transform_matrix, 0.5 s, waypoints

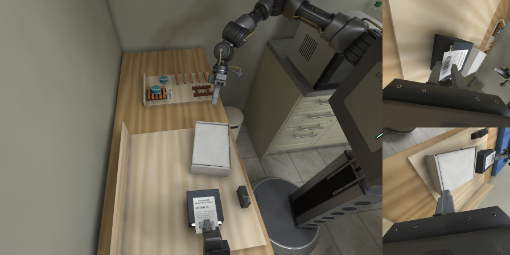R 582 -188 1079, 11 62 -78, -9 79 61, 0. L 588 307 998, 12 -70 -70, 12 -69 71, 25. Base. Camera 634 435 1680, 5 -61 -79, -100 -9 1
right matrix: -0.990 -0.094 0.110 0.582 -0.006 0.787 0.617 -0.188 -0.144 0.610 -0.779 1.079; gripper: 0.000
left matrix: 0.986 0.120 0.119 0.588 0.169 -0.690 -0.704 0.307 -0.003 0.714 -0.700 0.998; gripper: 0.025
base: 0.000 0.000 0.000

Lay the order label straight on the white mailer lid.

right matrix: -0.990 -0.094 0.109 0.582 -0.006 0.786 0.618 -0.189 -0.144 0.611 -0.779 1.078
left matrix: 0.986 0.119 0.118 0.588 0.168 -0.687 -0.707 0.301 -0.003 0.717 -0.697 1.007; gripper: 0.024
